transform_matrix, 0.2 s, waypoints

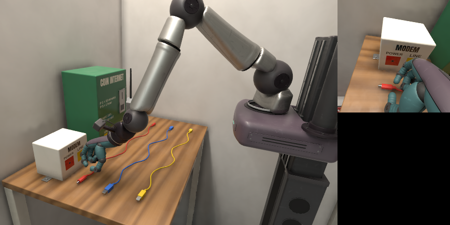R 582 287 46, 14 39 -91, 94 -34 0, 9, tips 17 29 107, 18 64 108, 6 43 74, -10 40 66, -21 39 60. Camera 182 748 464, 27 -90 -34, -95 -31 6
matrix: 0.308 0.941 0.140 0.582 0.856 -0.338 0.391 0.287 0.415 -0.001 -0.910 0.046; gripper: 0.009; thumb: 0.017 0.029 0.107; index: 0.018 0.064 0.108; middle: 0.006 0.043 0.074; ring: -0.010 0.040 0.066; little: -0.021 0.039 0.060

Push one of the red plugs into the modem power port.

matrix: 0.284 0.950 0.131 0.588 0.861 -0.313 0.401 0.285 0.422 -0.002 -0.907 0.036; thumb: 0.017 0.030 0.107; index: 0.017 0.065 0.108; middle: 0.006 0.043 0.075; ring: -0.010 0.040 0.067; little: -0.021 0.038 0.059
